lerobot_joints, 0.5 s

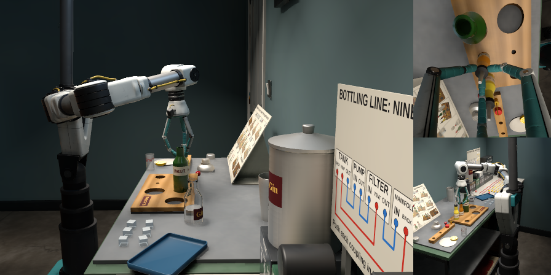R joints 109 57 -91 106 -82 96 92, 496 -222 145, 6 1 -100, -74 68 -4, 21, tips 0 -18 198, 14 10 198, -15 8 199. Torso joints 290. Base. Camera 616 -1605 481, -2 98 -19, 100 2 -2
{"j1.pos": 109.2, "j2.pos": 57.3, "j3.pos": -91.4, "j4.pos": 106.3, "j5.pos": -82.4, "j6.pos": 95.6, "j7.pos": 91.7, "grip.pos": 12, "thumb_x.pos": 0.0, "thumb_y.pos": -17.7, "thumb_z.pos": 198.3, "index_x.pos": 13.5, "index_y.pos": 9.8, "index_z.pos": 198.2, "middle_x.pos": -14.6, "middle_y.pos": 8.3, "middle_z.pos": 198.6, "t1.pos": 290.5, "forward.pos": 0.0, "left.pos": 0.0, "turn_left.pos": 0.0}

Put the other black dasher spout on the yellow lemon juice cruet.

{"j1.pos": 107.9, "j2.pos": 57.4, "j3.pos": -92.0, "j4.pos": 106.8, "j5.pos": -83.8, "j6.pos": 94.3, "j7.pos": 92.0, "grip.pos": 4, "thumb_x.pos": 0.0, "thumb_y.pos": 5.4, "thumb_z.pos": 190.4, "index_x.pos": -17.8, "index_y.pos": -10.2, "index_z.pos": 181.8, "middle_x.pos": 16.1, "middle_y.pos": -9.4, "middle_z.pos": 184.2, "t1.pos": 290.1, "forward.pos": 0.0, "left.pos": 0.0, "turn_left.pos": 0.0}
